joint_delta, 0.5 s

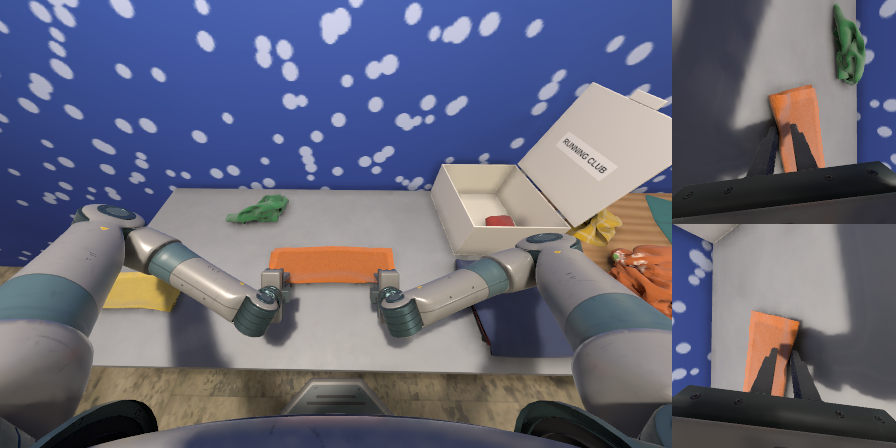R joints 60 34 -113 136 4 -98 20, 469 -134 28, 67 0 -74, -74 1 -67, 24. L joints 70 34 -126 137 5 -94 30, 470 163 29, 67 -1 -75, 75 0 67, 25. Torso joints 748. Base. Head 0 49. Camera 133 0 691, 66 0 -75, 0 -100 0

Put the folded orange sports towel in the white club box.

R498499504523507478500500 L499501504524507480499500 E500500
